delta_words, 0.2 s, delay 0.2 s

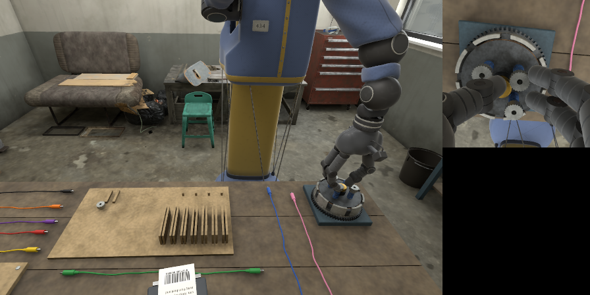R 358 450 490, -1 100 -1, -100 -1 -5, 21, tips 0 -22 177, 15 22 179, -15 22 178. Base. Camera 579, 1 57 82, 100 -1 0

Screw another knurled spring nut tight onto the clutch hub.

R left 2 down 11 ccw 28 open 1t500501500i500500500m500500500 B500500500
